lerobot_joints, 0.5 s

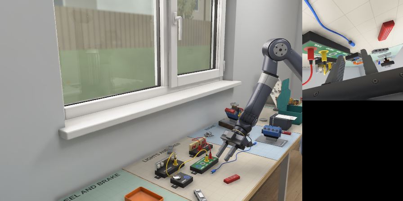R joints -36 57 101 122 34 24, 420 394 824, 20 73 -65, -97 26 -1, 36. Torso joints 514. Base. Camera -47 1392 1327, 65 -73 -22, -75 -66 -2
{"j1.pos": -36.2, "j2.pos": 57.1, "j3.pos": 100.5, "j4.pos": 122.5, "j5.pos": 34.0, "j6.pos": 24.5, "grip.pos": 33, "t1.pos": 514.1, "forward.pos": 0.0, "left.pos": 0.0, "turn_left.pos": 0.0}

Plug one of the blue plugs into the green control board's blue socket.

{"j1.pos": -39.7, "j2.pos": 64.2, "j3.pos": 91.9, "j4.pos": 125.4, "j5.pos": 31.9, "j6.pos": 25.5, "grip.pos": 23, "t1.pos": 514.1, "forward.pos": 0.0, "left.pos": 0.0, "turn_left.pos": 0.0}
